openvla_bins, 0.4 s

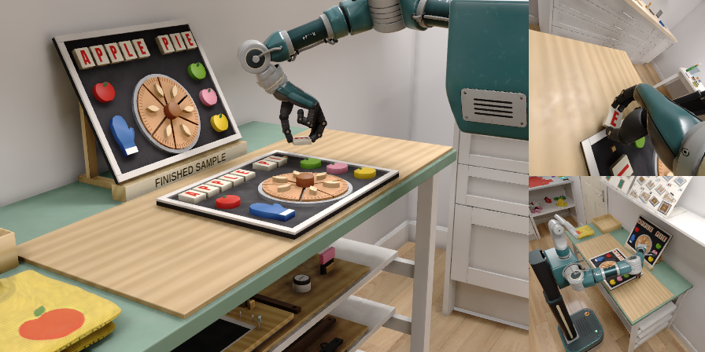R 88 -93 1650, 5 95 31, 99 -8 9, 37, tips 15 19 124, 24 70 125, 6 71 125, -10 41 57, -22 41 52. Base. Camera 480, -2 -95 -30

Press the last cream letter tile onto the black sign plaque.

121 129 122 127 38 98 59 128 128 128 128 128 128 128 128 128 128 128 128 128 129 127 128 128 128
